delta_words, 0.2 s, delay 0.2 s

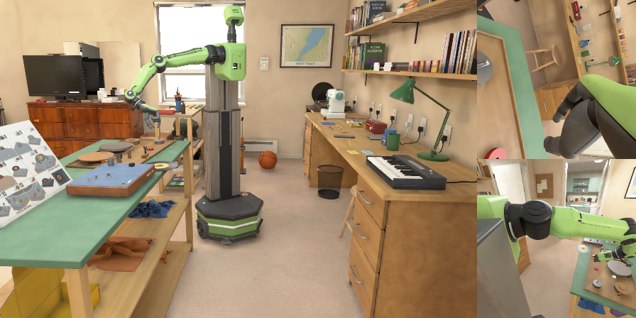R -488 339 1907, 25 82 -52, 92 -4 38, 14, tips 15 27 124, 16 67 125, 6 44 74, -10 40 66. Base. Camera 475, 0 27 96, 100 0 0

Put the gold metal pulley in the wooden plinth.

R left 1 open 1t500500500i500500500m500500500r500501499 B500500391
